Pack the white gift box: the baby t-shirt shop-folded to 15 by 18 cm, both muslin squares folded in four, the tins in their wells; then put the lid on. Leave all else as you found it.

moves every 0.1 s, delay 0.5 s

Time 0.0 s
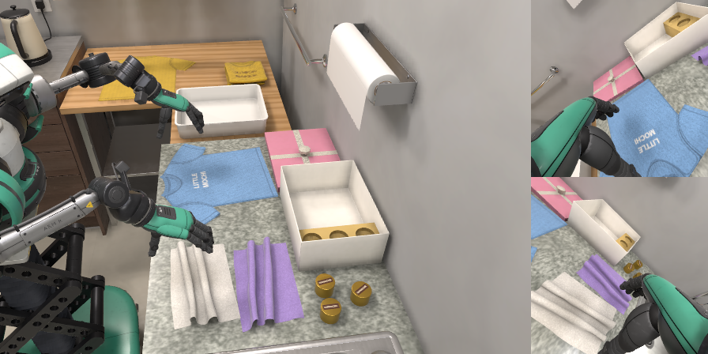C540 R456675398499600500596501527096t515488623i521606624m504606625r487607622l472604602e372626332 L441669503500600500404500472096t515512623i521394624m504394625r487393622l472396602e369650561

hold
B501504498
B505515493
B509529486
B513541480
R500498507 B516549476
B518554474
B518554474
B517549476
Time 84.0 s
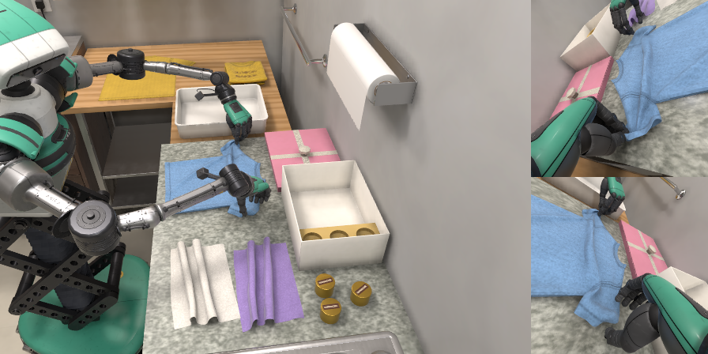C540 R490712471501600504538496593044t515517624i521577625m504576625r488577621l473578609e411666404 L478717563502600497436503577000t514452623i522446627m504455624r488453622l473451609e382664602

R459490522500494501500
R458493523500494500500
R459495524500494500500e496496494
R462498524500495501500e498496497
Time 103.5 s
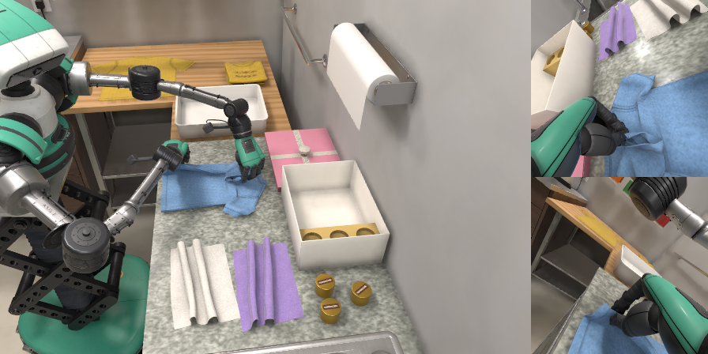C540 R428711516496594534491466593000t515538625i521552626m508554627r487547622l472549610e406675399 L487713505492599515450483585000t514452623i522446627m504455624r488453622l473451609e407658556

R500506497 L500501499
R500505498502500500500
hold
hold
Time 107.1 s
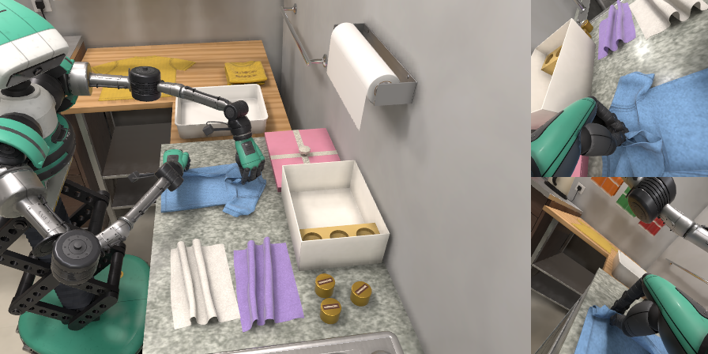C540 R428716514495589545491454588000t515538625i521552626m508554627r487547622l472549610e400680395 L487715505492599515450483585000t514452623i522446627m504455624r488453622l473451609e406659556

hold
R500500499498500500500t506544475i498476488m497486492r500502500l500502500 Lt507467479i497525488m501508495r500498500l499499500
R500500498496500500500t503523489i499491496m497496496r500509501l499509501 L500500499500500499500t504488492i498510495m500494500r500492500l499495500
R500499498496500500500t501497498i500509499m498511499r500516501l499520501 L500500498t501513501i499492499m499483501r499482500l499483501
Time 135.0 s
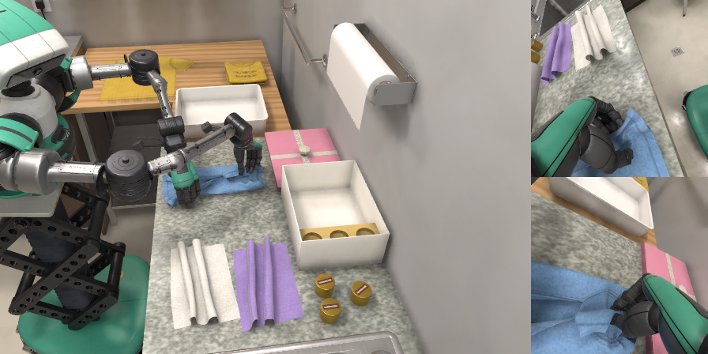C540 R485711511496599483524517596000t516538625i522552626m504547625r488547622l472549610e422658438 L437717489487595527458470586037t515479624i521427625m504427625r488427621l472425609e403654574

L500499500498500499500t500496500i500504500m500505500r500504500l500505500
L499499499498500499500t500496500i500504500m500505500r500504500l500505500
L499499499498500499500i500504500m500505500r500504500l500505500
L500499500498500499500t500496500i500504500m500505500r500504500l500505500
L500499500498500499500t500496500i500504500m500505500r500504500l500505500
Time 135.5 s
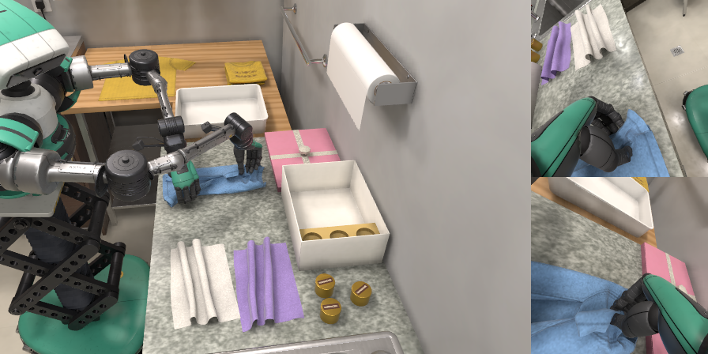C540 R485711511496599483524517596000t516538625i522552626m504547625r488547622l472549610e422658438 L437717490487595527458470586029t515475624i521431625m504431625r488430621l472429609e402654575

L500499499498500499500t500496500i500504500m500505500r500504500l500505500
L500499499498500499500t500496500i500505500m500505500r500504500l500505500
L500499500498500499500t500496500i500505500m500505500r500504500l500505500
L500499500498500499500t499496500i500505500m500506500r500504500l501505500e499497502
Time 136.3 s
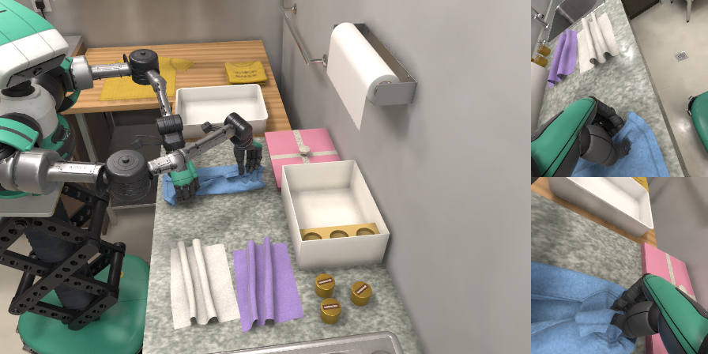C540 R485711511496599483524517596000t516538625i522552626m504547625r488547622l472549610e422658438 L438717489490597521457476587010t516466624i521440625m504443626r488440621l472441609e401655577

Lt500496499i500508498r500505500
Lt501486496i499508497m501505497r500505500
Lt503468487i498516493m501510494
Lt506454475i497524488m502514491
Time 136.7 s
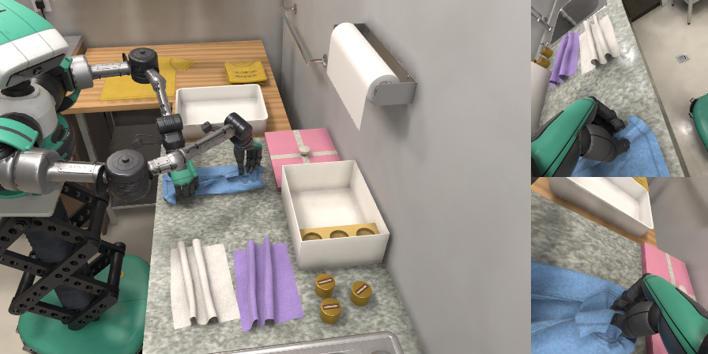C540 R485711511496599483524517596000t516538625i522552626m504547625r488547622l472549610e422658439 L438716489490598520457478588002t515464625i521444626m504448626r488445622l472447609e401654578

Lt507451471i497527486m502516491
hold
Li497528485
Lt506453471i497529485m503516491
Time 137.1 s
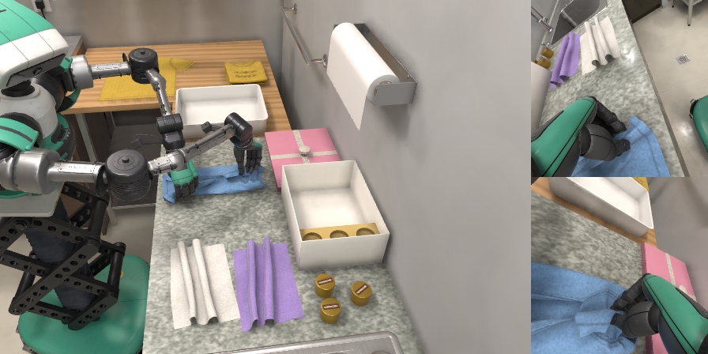C540 R485711511496599483524517596000t516538625i522552626m504547625r488547622l472549610e422658439 L438716489490598519457479588001t515464626i521447626m504450627r488452622l472451609e401654578

hold
hold
hold
L499499501499501499500
L499498501i497530485
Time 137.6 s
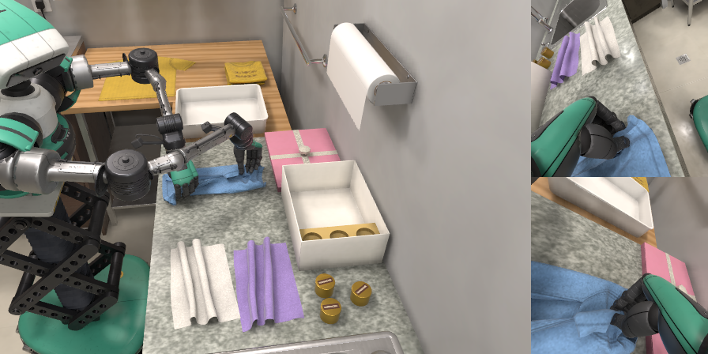C540 R485711511496599483524517596000t516538625i522552626m504547625r488547622l472549610e422658439 L438716489490598519457479588000t516461625i521446627m503450627r488453622l472451609e401654578

L499497501498502499500
L499496502497503499500
L498496503496503498500
L498495502495503498500t505454471
L498494503495503498500
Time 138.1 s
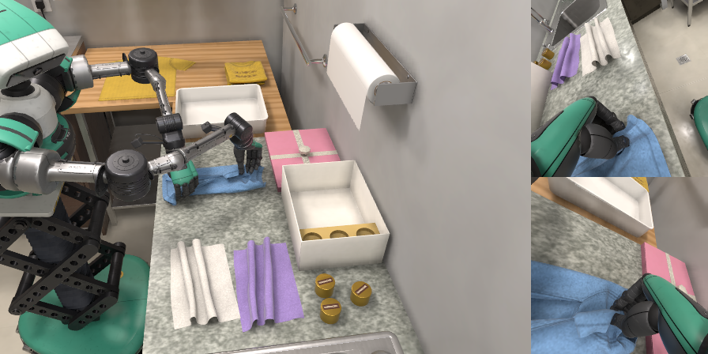C540 R485711511496599483524517596000t516538625i522552626m504547625r488547622l472549610e422658439 L438716489491598518458480588000t516461625i521445627m502451626r488453622l472451609e401654579

L499495503495504498500
L498496503494504498500
L498496503494504498500
L499497504494504498500
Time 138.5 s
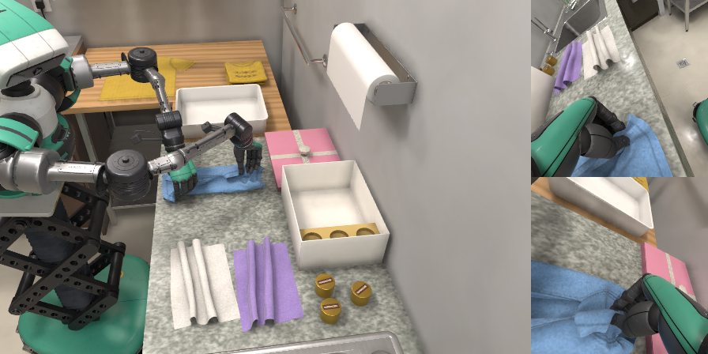C540 R485711511496599483524517596000t516538625i522552626m504547625r488547622l472549610e422658439 L437715489494599514461484591000t517460625i522445627m503452626r488453622l472451609e399655582

L498498504493504498500
L497499504493504498500
L498499505494504498500
L498499505494504499500
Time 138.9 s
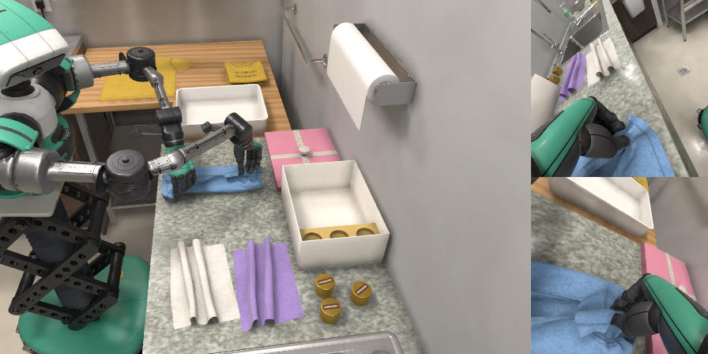C540 R485711511496599483524517596000t516538625i522552626m504547625r488547622l472549610e422658439 L437713490498600505466494594000t517460625i522445627m503452626r488453622l472451609e396657587

L498499504493504499500
L498499504493504499500
L498499505493504499500
L499500505493503499500
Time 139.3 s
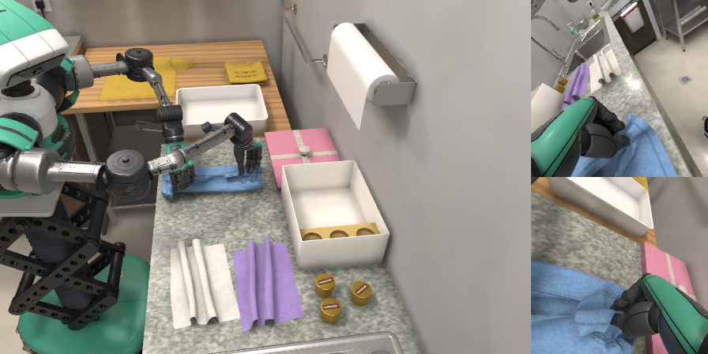C540 R485711511496599483524517596000t516538625i522552626m504547625r488547622l472549610e422658439 L436712492502600496472505596000t517459625i522445627m503452626r488453622l472451609e393659592

L499500505493503499500
L498500505493504499500
L498500505493504499500
L499500504493504499500
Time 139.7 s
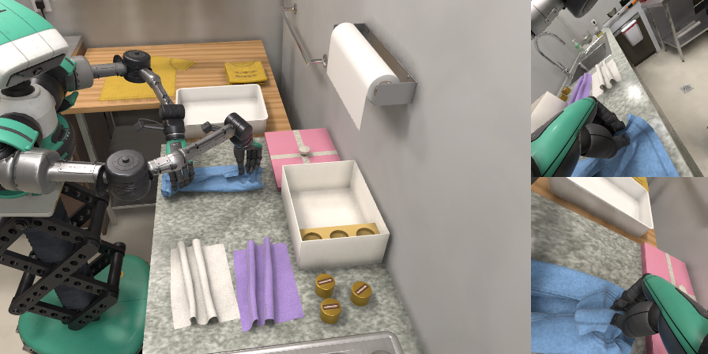C540 R485711511496599483524517596000t516538625i522552626m504547625r488547622l472549610e422658439 L436712493503599487477513596000t517459625i522444627m503452626r488453622l472451609e389663596

L499500504493503499500e493506505
L499501504494503499500
L499502504494503499500
L499503504493503499500
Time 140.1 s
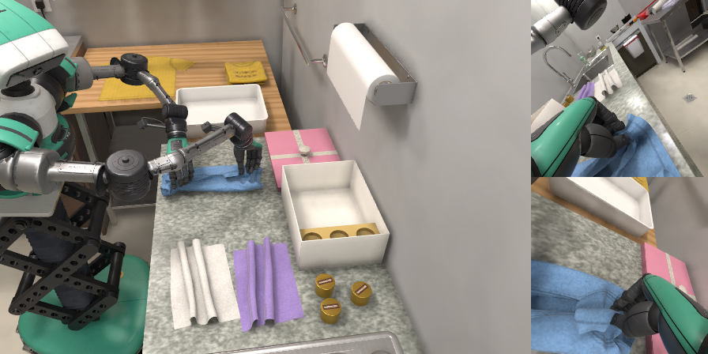C540 R485711511496599483524517596000t516538625i522552626m504547625r488547622l472549610e422658439 L435712495503597475484525595000t518459625i522444627m503453626r488453622l472451609e385667599

L499503503493503499500
L500503502494503499500
L500504502496502500500
L499503502497502500500
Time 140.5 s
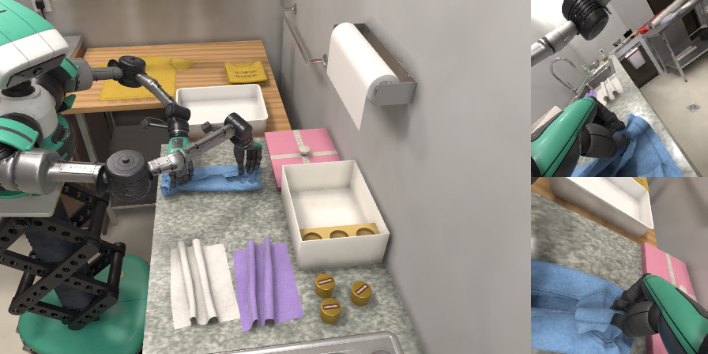C540 R485711511496599483524517596000t516538625i522552626m504547625r488547622l472549610e422658438 L435712497504594465489535593000t518459625i522444627m503453626r488453622l472451609e381670601

L499502501497502500500
hold
L500501500499500500500
L500500500
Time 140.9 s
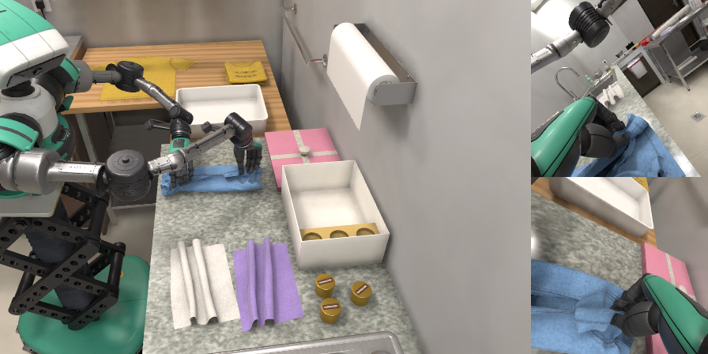C540 R485711511496599483524517596000t516538625i522552626m504547625r488547622l472549610e422658438 L435713498503590457494544590000t518459625i522444627m503453626r488453622l472451609e378676602

hold
hold
hold
L500500499
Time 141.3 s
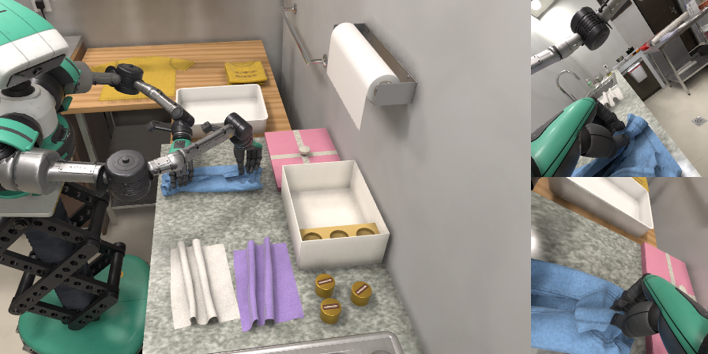C540 R485711511496599483524517596000t516538625i522552626m504547625r488547622l472549610e422658438 L434714498502589454495546588000t518459625i522444627m503453625r488453622l472451609e377678602

R499501499 L500500497501500500500
L500501494502500500500
R500502498 L501501492502499500500
L501501492502499500500
R501502499 L501501493502499500500
R500501499 L501501493502499500500
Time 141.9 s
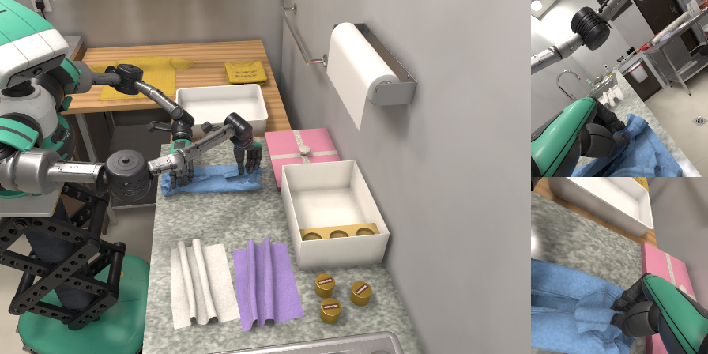C540 R485711511496599483524517596000t516538625i522552626m504547625r488547622l472549610e422658438 L434714498502588453495547588000t518459625i522444627m503453625r488453622l472451609e377678602

R500501499 L501501493502498500500
R500501499 L500501494502499500500
R500501499 L500501495502500500500
hold
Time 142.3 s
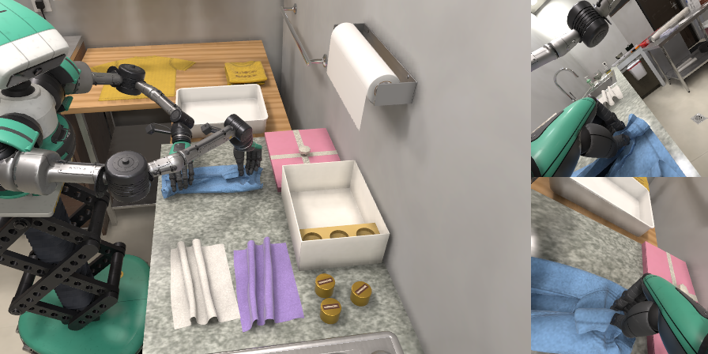C540 R485712510496599483524517596000t516538625i522552626m504547625r488547622l472549610e422658438 L435715495503590456494544590000t518459625i522444627m503453625r488453622l472451609e379678600

hold
hold
R500500498 L499499498
R500500496501500500500 L500499497501500500500
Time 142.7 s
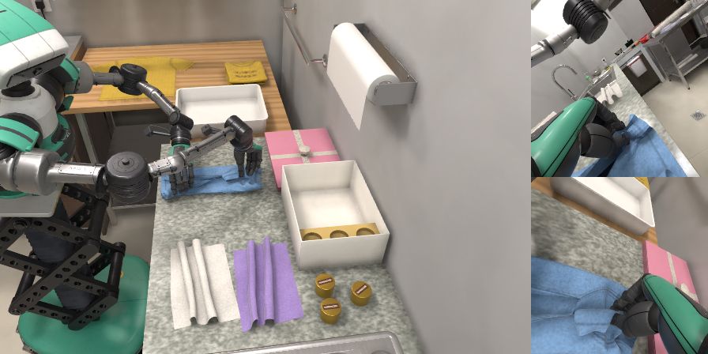C540 R485713510496599483524517596000t516538625i522552626m504547625r488547622l472549610e422659438 L435716492503591459493541591000t518459625i522444627m503453625r488453622l472451609e381677598

R500500495 L500499496502500500500
R501500494502500500500 L500500496
R500501495 L500500496501500500500
R500501496501500500500 L500500496502500500500
L500499498
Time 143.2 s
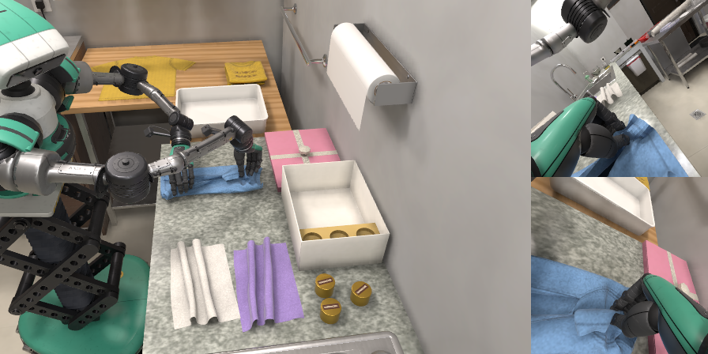C540 R485713509496599483524517596000t516538625i522552626m504547625r488547622l472549610e422659437 L435716492503591460492540591000t518459625i522444627m503453625r488453622l472451609e382676598

hold
hold
hold
R500499500501500499500t505542475i496474486m502489493r500501500l500501500 L500500501501499501500t503459475i497529486m502510493r500499500l500499500e502494500
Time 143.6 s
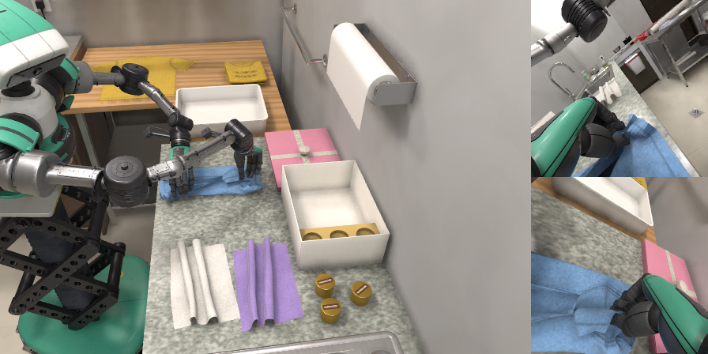C540 R485713507496599486524515596000t516538625i522552626m504547625r488547622l472549610e422660435 L436716490503592462492538592000t518459625i522444627m503453625r488453622l472451609e384676597

R500499501t502524488i498491495m501500497r499509501l500506500 L500500501503499501500t500478488i498512495m501499497r499491501l499495500
R500499502t500498498i499508499m500517501r500516500l499515501 L500499501504500500500t498504498i499496498m500487501r500486501l499484501
Rt499486500i499515499m501519500r500518501l499517500 L499499501504500500500t497517500i500490498m500485500r500484500l499481501
R500500502501500500500t499483501i499516499m501516500r501511499l500512500 L499498502504500500500t496520501i500488498m501484500l500487500
R500499502t499485501m501509500r500508499l501507499 L499499502504500500500m501486499r500491499l501494499
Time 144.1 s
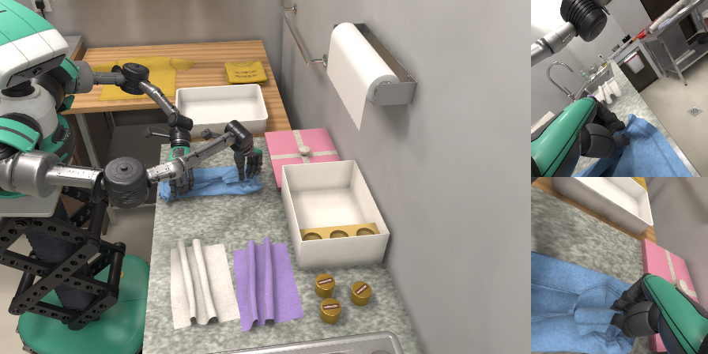C540 R485713507496599486524514596000t516538625i522552626m504547625r488547622l472549610e422660434 L436716490503593463492537593000t518459625i522444627m503453625r488453622l472451609e385675596

R500499502t500495500i500504500m500503500r500504499l501505499 L499499502504500501500t499505500i500496500m500493500l501496499
R500499502i500499500 L499498502504500501500m500498500
R500499502501500500500t500502500 L500499502504499500500i500501500
R500499502 L500499501504499500500i500501500m500501500
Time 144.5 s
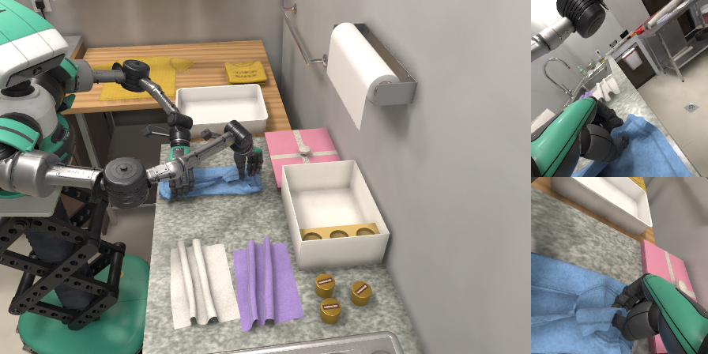C540 R485713507497599487524513596002t515540623i522557626m504557625r487558622l471559610e421660434 L436716490503594467492533594001t517459623i521441626m504446625r487443622l471441610e386672596

L499499501504500500500
R500500502501500500500 L499499501504500500500
R500500502 L500499502504500500500
L500499502504500501500
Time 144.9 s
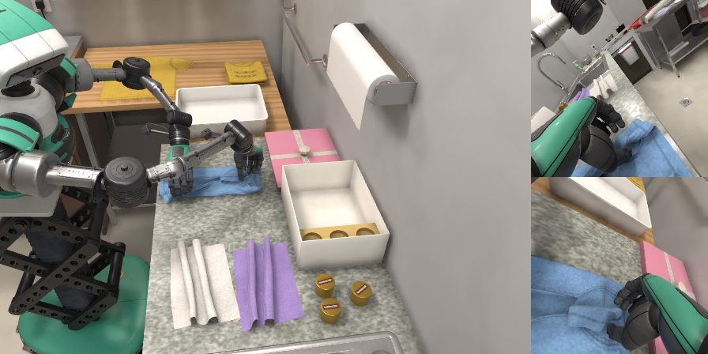C540 R485713508497599488524512596030t515524624i521570625m504569625r487569621l472570609e421660435 L435715491502596473491527596030t514476624i521430625m504430625r488431621l472430609e387669596

R500499501
Lt501497500i500502500r500504500l500504500
R500499500500500499500 Lt501491498i500505499m500502499r500505500l500505500
Lt501499500i500501500m500501500r500502500l500502500
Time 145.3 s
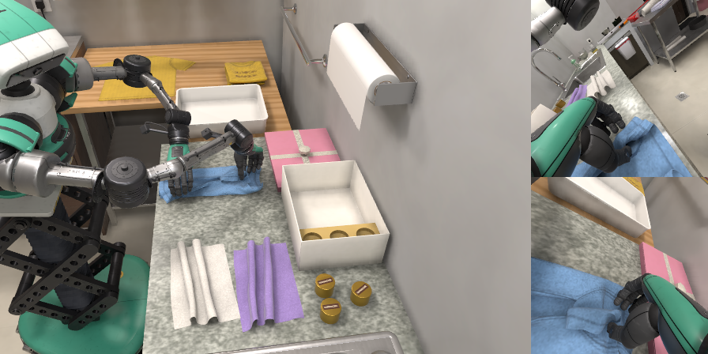C540 R485713509497599489524511596028t515525624i521569625m504569625r487569621l472571609e421660435 L435715492502598479490521597029t515475624i521431625m504431625r488431621l472429609e388667595

R499500500 Lt500502500i500498500r500497500l500497500
Lm500499501
R500500500 Lt500503501
Lt500501501
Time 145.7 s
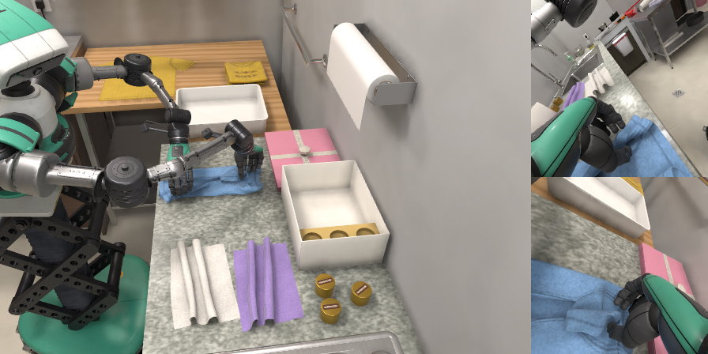C540 R486713510497599490524511596028t515525624i521569625m504569625r487569621l472571609e421660435 L435715493501598483490517598028t515475624i521432625m504431625r488432621l472430609e389666595

R500499503501500500500 L499499501502499500500
R500499506502500500500 L499498503503499500500
R501498510504500499500 L499496505505499500500
R501496513505500499500 L498495508507498501500
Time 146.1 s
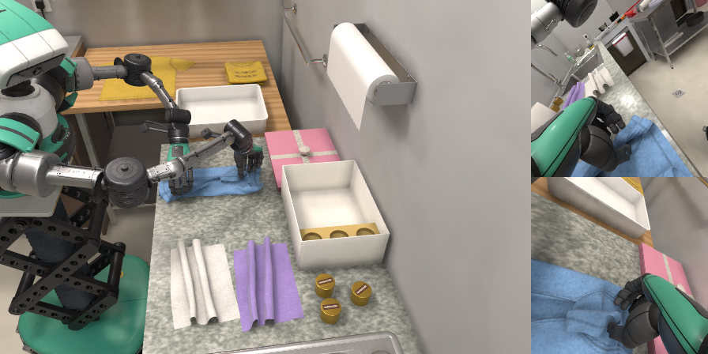C540 R485713510497599490524511596028t515525624i521569625m504569625r487569621l472571609e421661435 L435715493501598483490517598026t515474624i521432625m504432625r487432621l472430609e389666595

R499492509504500499500 L498491512507496501500
R498487501503501499500 L498487515506493501500
R496479491503503499500e500491480 L497480518505490501500
R494472485503504499500e499487472 L496475520505487501500
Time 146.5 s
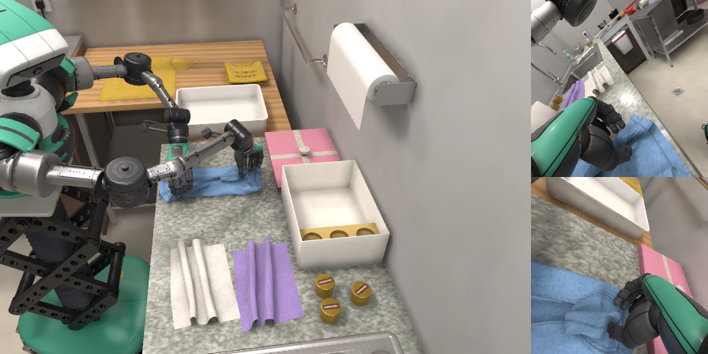C540 R486713511497600491524509597028t515525624i521569625m504569625r487569621l472571609e421661436 L435715494501599485489515598028t515475625i521431625m504432625r487431621l472429609e389665595

R491470480502505500500 L496473520504485501500e486479516
R489474478501506500500 L496476520502484501500e485481515
R489481479500506500500 L497482520501485501500
R488490480500506501500 L497490519501487501500
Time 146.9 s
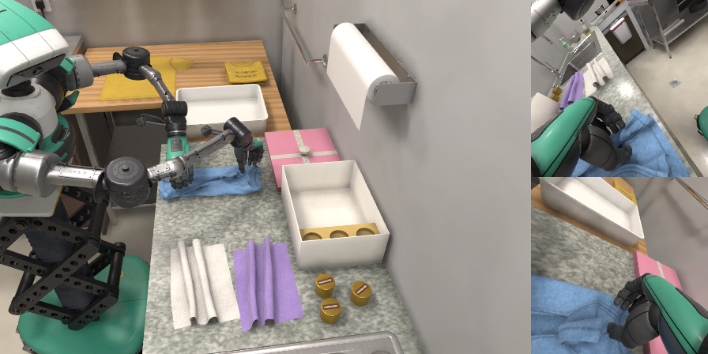C540 R486710514499600497525503597028t515525624i521569625m504569625r487569621l472571609e421661435 L435711499501600494483506598028t515475625i521431625m504432625r487431621l472429609e389660597

R485495481500505501500 L498492518501489500500
R483497480500506500500 L498494517500489500500
R480497479500506500500 L497494516500489500500
R477497478500506501500 L497495516501490500500
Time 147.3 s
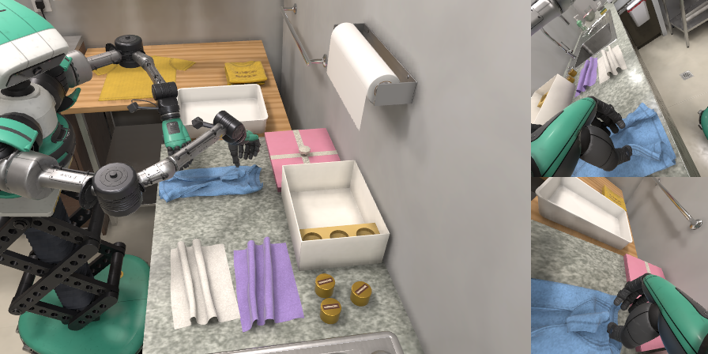C540 R482698507500600500532500595028t515525624i521569625m504569625r487569621l472571609e420655422 L433700508500600499461501592028t515475625i521431625m504432625r487431621l472429609e383651604

R475498478500506501500 L498496516501490500500
R473498478499507501500 L498496515500490500500
R471498477499507501500e479494471 L497496514500491500500
R469498477500507500500e477494472 L498497514500491500500
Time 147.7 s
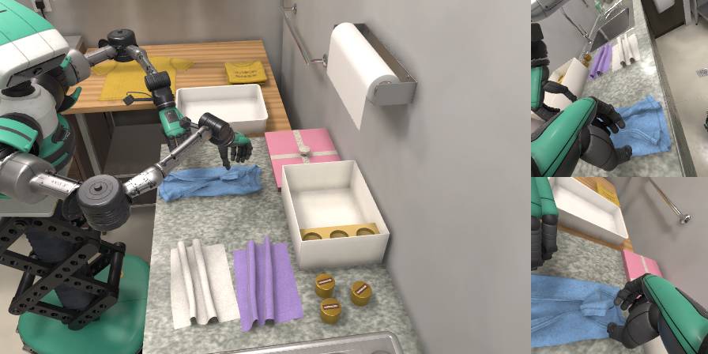C540 R476695498500600500541500591028t515525624i521569625m504569625r487569621l472571609e416654410 L432696516500600500445500583028t515475625i521431625m504432625r487431621l472429609e376649609

R469499477500507500500e476496474 L498498512500492500500
R469499478500507501500 L498498511501493500500
R472499481500506501500 L498499509501494500500
R476500484500505501500 L499499508500495500500
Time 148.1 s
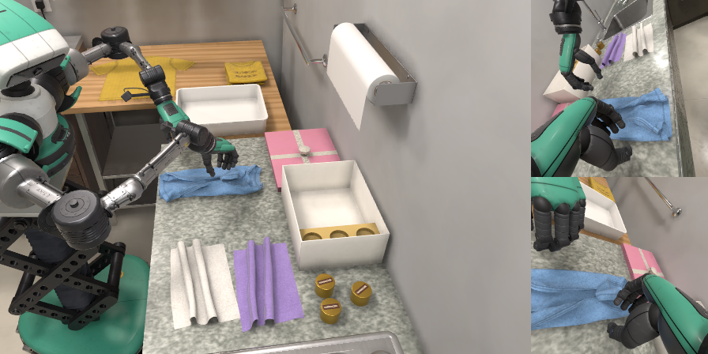C540 R465694488500600500550500587028t515525624i521569625m504569625r487569621l472571609e408654397 L431694523500600500432500574028t515475625i521431625m504432625r487431621l472429609e370648613

R482500488499504501500 L499500506500497501500
R487499492 L500500504500498501500
R493499496500501500500 L500500501500499500500
R498500498 L500500500
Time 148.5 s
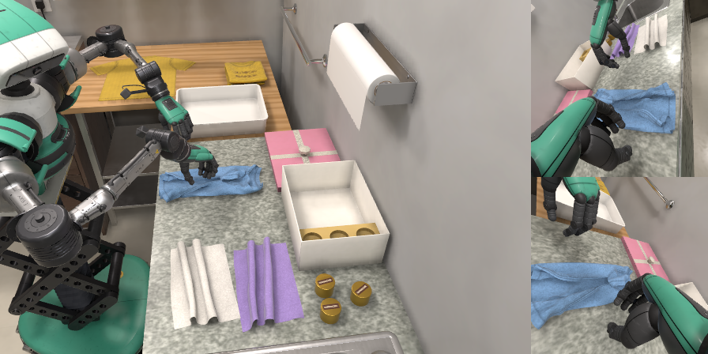C540 R452694478501600500559499581028t515525624i521569625m504569625r487569621l472571609e397652384 L430693529500600500424500565028t515475625i521431625m504432625r487431621l472429609e365648615

hold
hold
hold
B493499500
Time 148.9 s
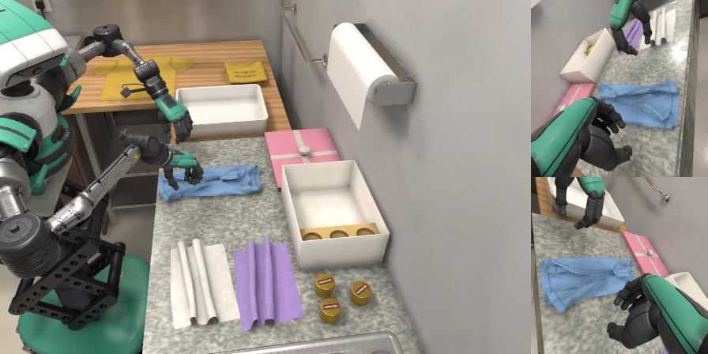C540 R443693473500600500564500577028t515525624i521569625m504569625r487569621l472571609e390652379 L430693531500600500420500560028t515475625i521431625m504432625r487431621l472429609e363648616

B478497500
R497498499500500500500 B465495500
B461494500
B467495500
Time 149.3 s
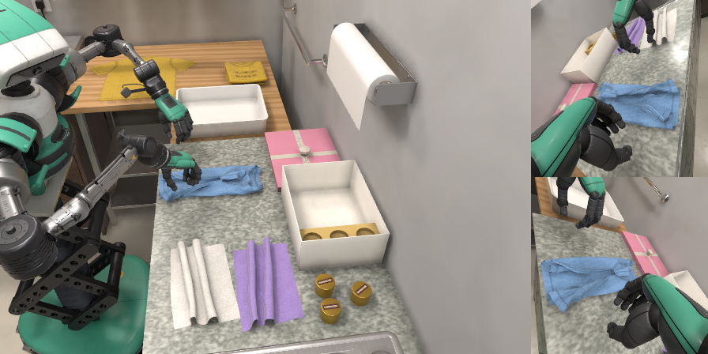C540 R443693473500600500564500577028t515525624i521569625m504569625r487569621l472571609e389652378 L430693531500600500420500560028t515475625i521431625m504432625r487431621l472429609e362648616

B482498500
hold
hold
hold
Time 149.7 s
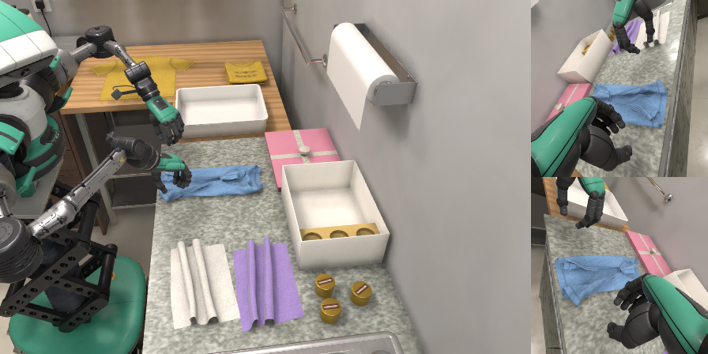C540 R433694470499600500564500577028t515525624i521569625m504569625r487569621l472571609e381652376 L420694529499600500420500560028t515475625i521431625m504432625r487431621l472429609e354648614

hold
hold
hold
hold
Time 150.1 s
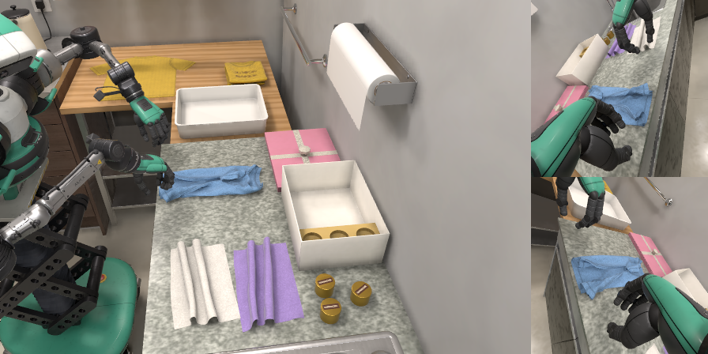C540 R426694468500600500564500576028t515525624i521569625m504569625r487569621l472571609e372652373 L413693527500600500420500560028t515475625i521431625m504432625r487431621l472429609e345648612

hold
hold
R498499502502501498500t500498500i500501500m500501500r500502500l500502500 L499499498498499498500t500501500m500499500r500499500l500499500
R497500505505503497500t500492500i500507500m500507500r500507500l500508500 L499500497496497496500t500507500i500494500m500493500r500493500l500493500
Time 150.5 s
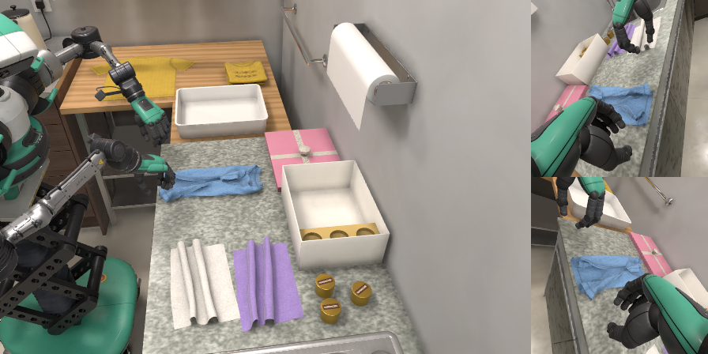C540 R425693468500600500564500577028t515525624i521569625m504569625r487569621l472571609e373652373 L412693526500600500420500560028t515475625i521431625m504432625r487431621l472429609e346648612

R496501509508504495500t500487500i500512500m500512500r500512500l501510500 L500501495494495493500t500512500i500488500m500488500r500488500l501490500
R495502512510505493500t500484500i500516500m500516500r500515500l500516500 L501502493492493491500t500516500i500484500m500484500r500486500l500484500
R494504514512507492500t500482500i500517500m500517500r500517500l500515499 L501504492490492489500t500518500i500483500m500483500r500483500l500484498
R493506515514507492500i500512500l500511499 L501506491489492488500i500487500m500487500r500487500l500488498
